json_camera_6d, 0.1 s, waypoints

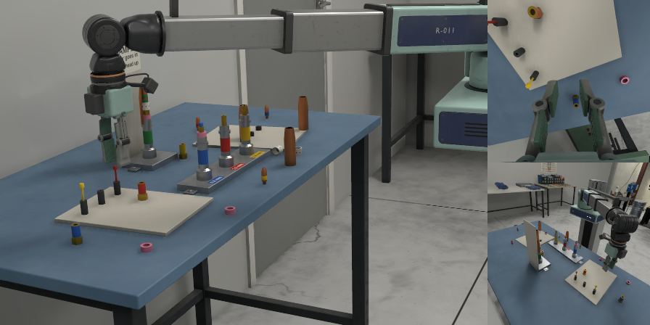R -240 -12 1488, 5 95 29, 72 17 -67, 30. Camera 1388, -5 -95 -29
{"arm": {"position": [-0.240, -0.012, 1.488], "rotation": [0.689, -0.246, 0.682, 0.723, 0.170, -0.670], "gripper": 0.030}}

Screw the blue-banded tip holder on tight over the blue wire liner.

{"arm": {"position": [-0.278, 0.025, 1.443], "rotation": [0.433, -0.286, 0.855, 0.900, 0.087, -0.427], "gripper": 0.030}}
